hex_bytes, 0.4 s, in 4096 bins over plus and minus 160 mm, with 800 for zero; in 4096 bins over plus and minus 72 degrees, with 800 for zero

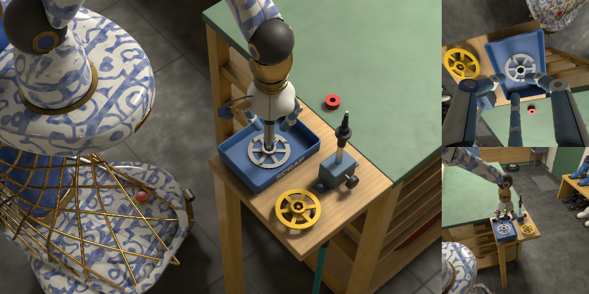R 45 1073 762, 1 100 1, 9 -1 100, 38, tips 0 -28 146, 23 13 146, -24 13 147. Base. Camera 1169, -4 83 56, 100 5 0

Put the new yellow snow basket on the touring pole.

7074CE78D8027F397F5A38006D18028F889180270888C802800800800
